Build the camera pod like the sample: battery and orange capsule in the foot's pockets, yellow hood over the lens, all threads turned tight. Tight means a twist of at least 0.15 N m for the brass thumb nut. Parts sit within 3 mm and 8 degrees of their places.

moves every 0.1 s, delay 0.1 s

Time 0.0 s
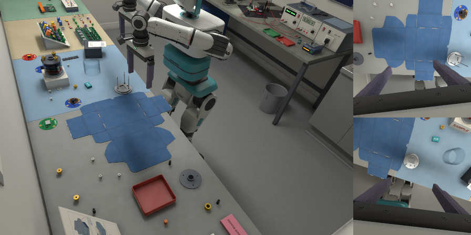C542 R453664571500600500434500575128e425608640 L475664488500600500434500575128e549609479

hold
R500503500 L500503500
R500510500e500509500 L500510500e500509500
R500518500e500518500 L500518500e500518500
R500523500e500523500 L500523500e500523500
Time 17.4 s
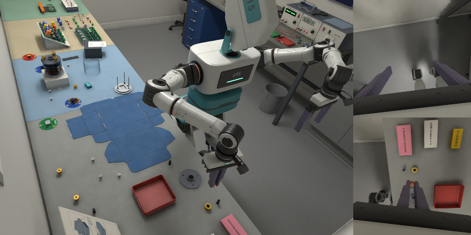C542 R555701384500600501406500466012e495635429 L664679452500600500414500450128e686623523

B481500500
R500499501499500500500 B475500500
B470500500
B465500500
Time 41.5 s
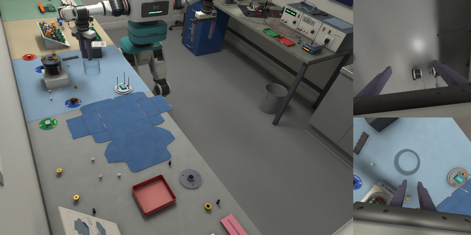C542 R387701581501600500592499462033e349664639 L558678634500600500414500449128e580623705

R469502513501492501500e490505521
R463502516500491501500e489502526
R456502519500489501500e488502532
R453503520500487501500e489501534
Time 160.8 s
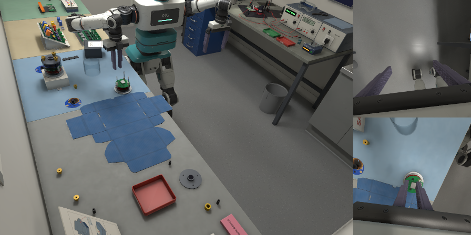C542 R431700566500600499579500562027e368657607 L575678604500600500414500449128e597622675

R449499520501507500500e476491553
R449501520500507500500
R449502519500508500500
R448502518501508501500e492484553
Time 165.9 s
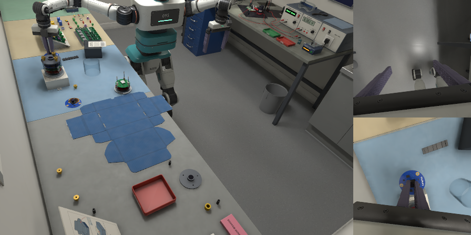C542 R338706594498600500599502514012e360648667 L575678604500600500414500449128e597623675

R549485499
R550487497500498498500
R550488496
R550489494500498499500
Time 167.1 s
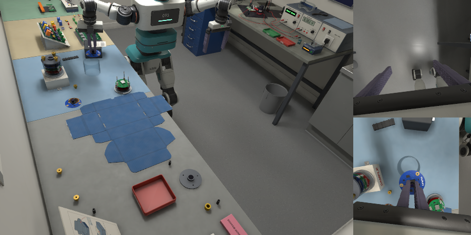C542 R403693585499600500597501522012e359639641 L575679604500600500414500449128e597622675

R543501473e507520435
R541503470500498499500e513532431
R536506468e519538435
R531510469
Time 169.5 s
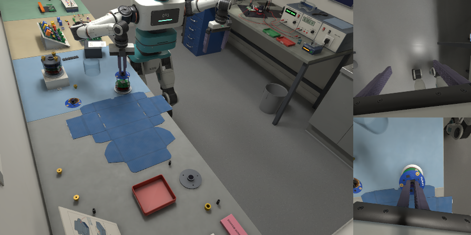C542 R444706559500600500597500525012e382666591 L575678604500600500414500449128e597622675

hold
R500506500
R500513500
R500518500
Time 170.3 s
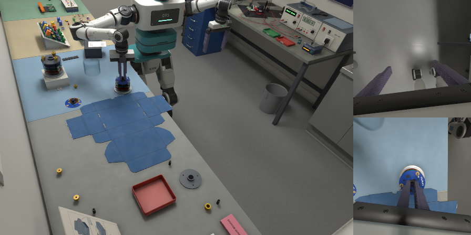C542 R445716559500600500597500525012e380667593 L575678604500600500414500449128e597622675

hold
hold
hold
hold
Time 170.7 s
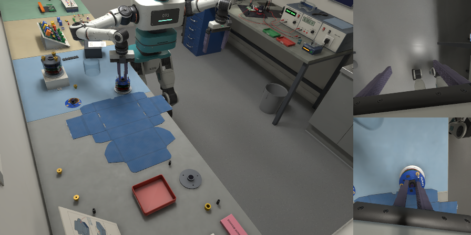C542 R444716559500600500597500525019e380667593 L575678604500600500414500449128e597622675

hold
hold
R500495500
R500488500
R500479500
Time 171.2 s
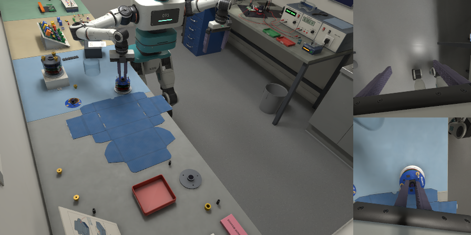C542 R444714559500600500597500525019e380666593 L575678604500600500414500449128e597622675

R500473500
R500478500
R500488500
R500495500
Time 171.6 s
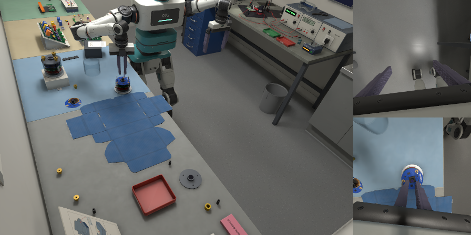C542 R444705559500600500597500525019e382666591 L575678604500600500414500449128e597622675

hold
hold
hold
B502500500
B506500500
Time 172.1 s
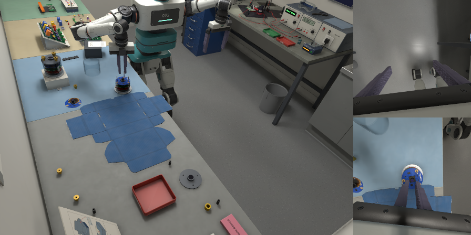C542 R444704558500600500597500525019e383666590 L575678603500600500414500449128e597622674

B512500500
B518500500
B525500500
B531500500
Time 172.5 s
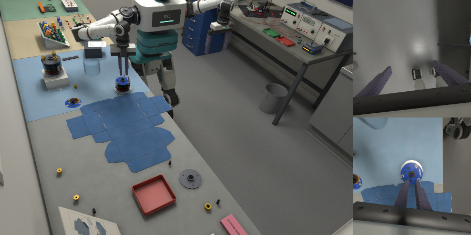C542 R448704552500600500597500525019e387666584 L579678597500600500414500449128e601622668

B536500500
B541500500
B546500500
B551500500
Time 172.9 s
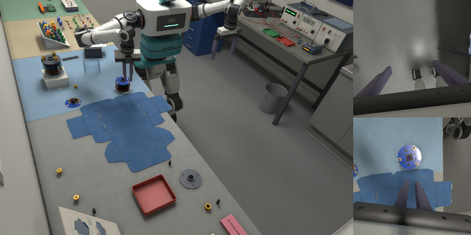C542 R457704537500600500597500525019e396666568 L588678582500600500414500449128e610622652

B555500500
B559500500
B562500500
B565500500
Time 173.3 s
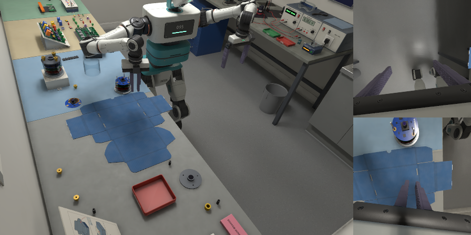C542 R470704514500600500597500525019e409666546 L601678559500600500414500449128e623622630

B567500500
B569500500
B571500500
B572500500
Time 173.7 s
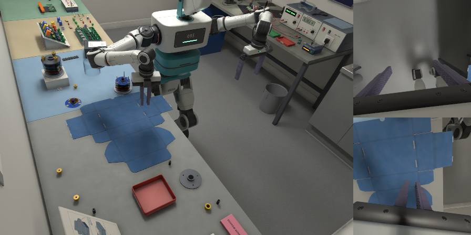C542 R486704488500600500597500525019e424666520 L617678533500600500414500449128e639622604

B572500500
B571500500
B571500500
B569500499
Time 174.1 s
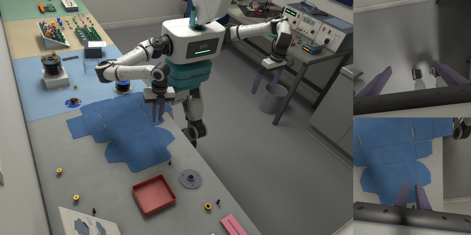C542 R502704460500600500597500525019e441666492 L633678505500600500414500449128e655622576

B567500499
B565500500
B562500500
B559500500
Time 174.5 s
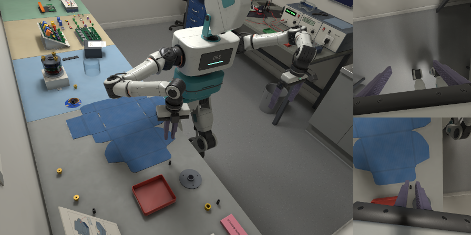C542 R517704435500600500597500525019e455666467 L648679480500600500414500449128e670622551

B555500500
B550500500
B545500500
B541500500
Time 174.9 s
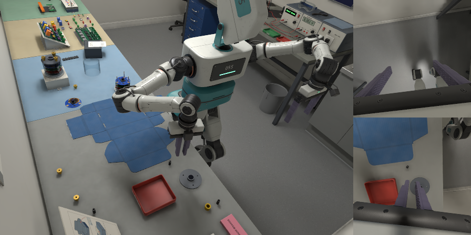C542 R528705416500600500597500525019e467666448 L659679460500600500414500449128e681622531

B536500500
B530500500
B524500500
B518500500
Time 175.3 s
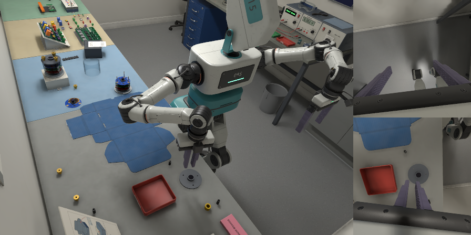C542 R535705404500600500597500525019e474666436 L666679448500600500414500449128e688622519

B511500500
B505500500
hold
hold
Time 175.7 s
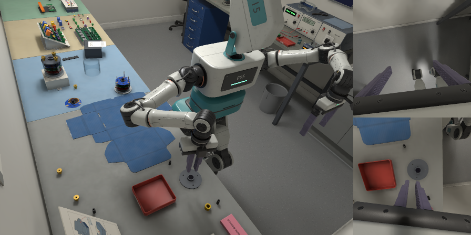C542 R537704401500600500597500525019e475666433 L668678446500600500414500449128e690622517

hold
hold
hold
Re498493501
Re495486503
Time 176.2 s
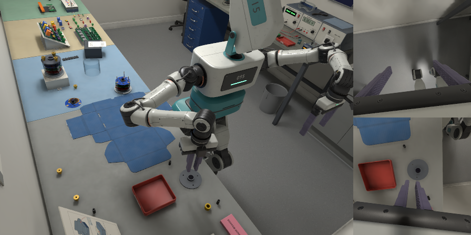C542 R537705401500600500597500525019e475664433 L668678446500600500414500449128e690622517

Re495486503
Re496489502
Re497489503 Le500500500
Re498490503
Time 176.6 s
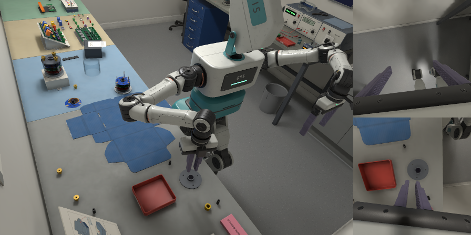C542 R537705401500600500597500525019e473659434 L668678446500600500414500449128e690622517

Re498490502 Le500498500
Re499490503
Re499490503
hold
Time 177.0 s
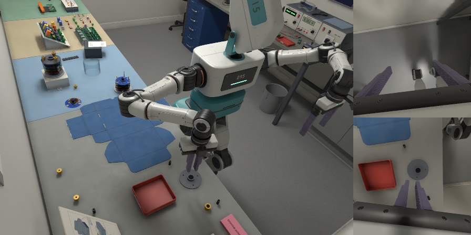C542 R537705401500600500597500525019e472654435 L668679446500600500414500449128e690622517

Re500490502
hold
Re499489503
Re499488503
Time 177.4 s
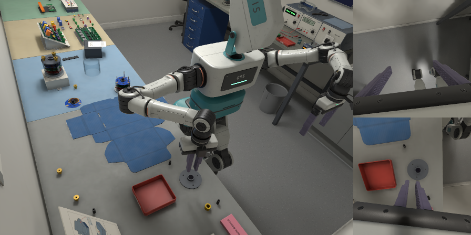C542 R537705401500600500597500525019e472650436 L668678446500600500414500449128e690622517

Re499489503
Re499490503
Re500488503
Re501486503
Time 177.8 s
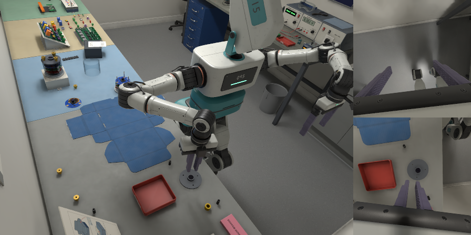C542 R537704401500600500597500525019e472645438 L668678446500600500414500449128e690622517

Re501486503
R500500500e501485504
Re502483504
Re503483504
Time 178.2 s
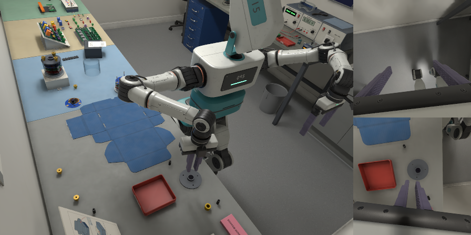C542 R537704401500600500597500525019e472639439 L668678446500600500414500449128e690622517

hold
hold
hold
R504498495500499500519
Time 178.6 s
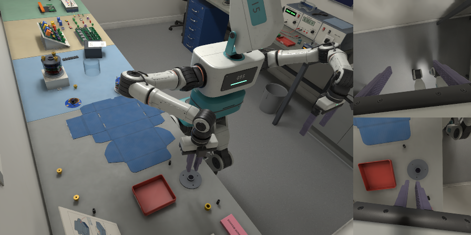C542 R537704401500600500597500525019e472636440 L668678446500600500414500449128e690622517

R509496487500498500500e511495490
R518501476500496500500e521495481
R524509466500494500500e529499474
R528517462500493500500e533505471
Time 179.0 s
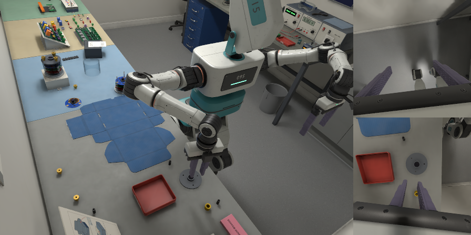C542 R544705391499600500595500531038e482634432 L668678446500600500414500449128e689622517

R527524463499493500500e532513472
R523531468499493499500e529513477
R518535475499494499500e525512482
R511529485499496499500
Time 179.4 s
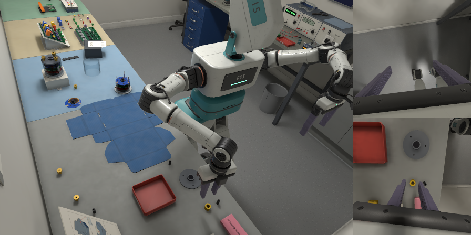C542 R555718378499600501592500540038e496639422 L668678446500600500414500449128e689622517

R504520493
R501510498
R500503500499500500500
R500500500
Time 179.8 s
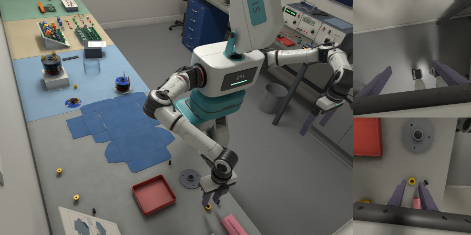C542 R556724377500600500591500541038e497641421 L668678446500600500414500449128e690622517

hold
hold
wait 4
R499505500
R499511500
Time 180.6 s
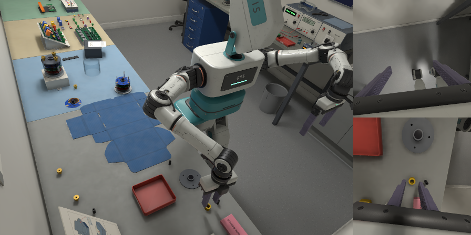C542 R556724376500600500591500541038e497641421 L668678446500600500414500449128e690622517

R499516500
R500517499
R500514499
R500510500
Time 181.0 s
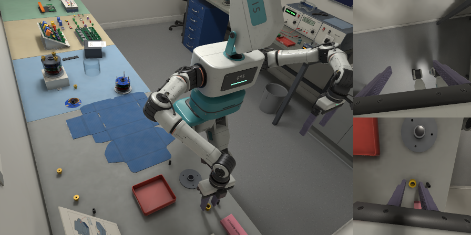C542 R556731376500600500591500541038e498644420 L668678446500600500414500449128e690622517

R500505500
hold
R500500500
R500500500500500500462
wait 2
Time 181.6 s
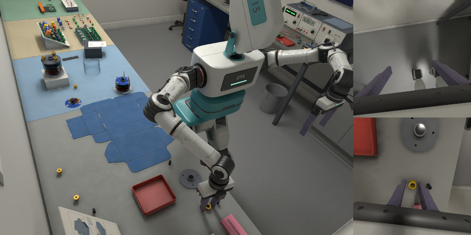C542 R556732376500600500591500541038e498644420 L668678446500600500414500449128e690622517

hold
hold
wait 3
R500494500
R500486500
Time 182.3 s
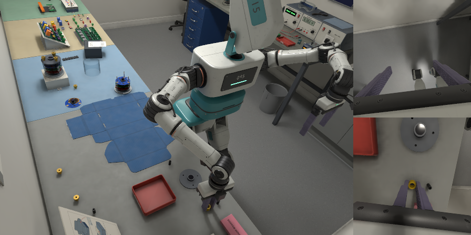C542 R556732376500600500591500541022e498644420 L668678446500600500414500449128e690622517

R499474502
R497465504
R494460510
R489460517
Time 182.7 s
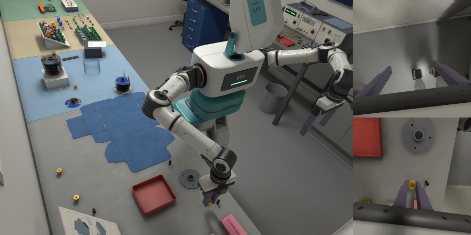C542 R555719377500600499591500541022e494640423 L668678446500600500414500449128e690622517

R483465524
R480470529
R477477533
R476483535
